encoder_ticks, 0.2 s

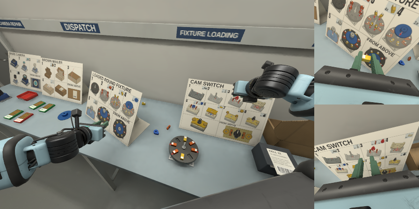R joints 90 83 -70 126 49 -82 -108, 466 -468 272, 63 -35 -69, -48 -88 1, 20. L joints 88 51 -97 122 13 -53 -100, 532 158 150, 82 -28 -50, -33 -94 -1, 25. Torso joints 499. Base. Head -12 40. Camera 122 -18 573, 75 -16 -64, -21 -98 0
3067,2993,1253,3479,2607,1116,817,20,3052,2633,940,3431,2192,1444,906,25,499,0,0,2048,1911,2502

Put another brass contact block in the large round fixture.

3067,2993,1253,3479,2607,1117,817,20,3068,2592,930,3447,2224,1473,862,0,499,0,0,2048,1912,2502
